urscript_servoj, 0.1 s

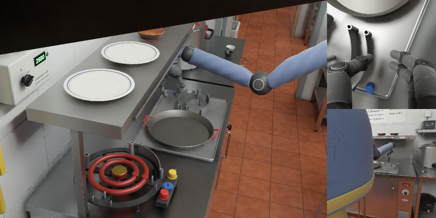R joints 35 32 60 58 -26 -110 -4, 611 -971 84, 6 16 -99, 83 -56 -4, 38, tips 0 -31 177, 15 29 178, -15 29 178. Torso joints 938. Base. Camera 1685 512 1070, -49 -71 -51, -84 54 5
servoj([0.6055, 0.5620, 1.0417, 1.0125, -0.4483, -1.9146, -0.0617])
rq_move(191)
set_thumb([0.000, -0.031, 0.177])
set_index([0.015, 0.029, 0.178])
set_middle([-0.015, 0.029, 0.178])
set_torso([0.938])
set_base([0.000, 0.000, 0.0000])

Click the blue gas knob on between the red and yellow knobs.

servoj([0.6044, 0.6428, 1.1132, 0.9143, -0.4872, -1.9097, -0.1631])
set_middle([-0.015, 0.030, 0.178])
set_base([0.000, 0.000, -0.0002])
